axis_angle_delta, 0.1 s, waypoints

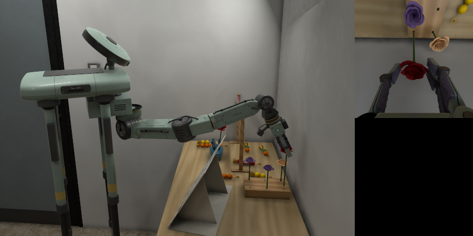R 843 -454 232, 41 -19 -89, 42 91 0, 58. Base. Camera -28 -1615 802, 29 91 -29, 95 -31 -2

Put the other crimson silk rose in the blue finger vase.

position: -0.2 0.6 1.6; rotation: 0.60 0.07 -0.80 0.2; gripper: 4.8
base: 0.0 0.0 0.0
